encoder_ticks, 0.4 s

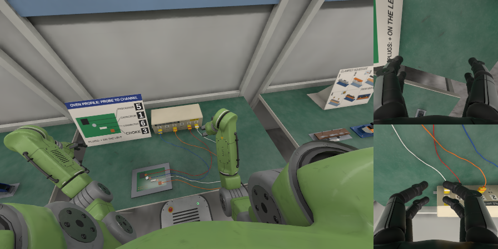R joints 3 -20 37 115 126 139 34, 455 -214 150, 39 -2 -92, 1 100 -2, 28, tips 19 -22 147, 18 22 147, -18 23 146, -18 -22 147. L joints 42 -4 57 65 114 159 86, 419 477 136, 5 -3 -100, -96 -27 -4, 126, tips 18 74 147, 18 -74 147, -18 -74 147, -18 74 147. Torso joints 779. Base. Head -11 55. Camera 103 -12 765, 56 -11 -82, -18 -98 0
2077,1816,2469,3354,3486,3633,2435,28,19,-22,147,18,22,147,-18,23,146,-18,-22,147,2521,2007,2696,2783,3347,3859,3029,126,18,74,147,18,-74,147,-18,-74,147,-18,74,147,779,0,0,2048,1927,2673

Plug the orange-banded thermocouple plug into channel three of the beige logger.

done
